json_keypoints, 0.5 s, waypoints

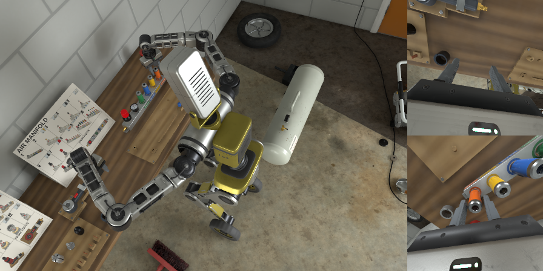R 529 -281 902, -1 0 -100, 38 93 -1, 38. L 399 375 957, 0 0 -100, 0 -100 0, 70. Base. Camera -395 591 2234, 32 -40 -86, -88 -46 -12
{"right": {"points": [530.0, -281.1, 1021.7, 518.3, -308.4, 901.9, 540.2, -254.6, 901.6]}, "left": {"points": [398.9, 374.7, 1077.1, 399.0, 330.0, 957.1, 399.0, 419.7, 957.2]}, "base": [0.0, 0.0, 0.000]}

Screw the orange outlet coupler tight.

{"right": {"points": [529.4, -281.3, 1022.3, 550.4, -301.6, 902.4, 508.4, -261.4, 902.3]}, "left": {"points": [399.0, 374.1, 1077.5, 399.1, 329.3, 957.5, 399.2, 419.0, 957.5]}, "base": [0.2, 0.1, 0.000]}
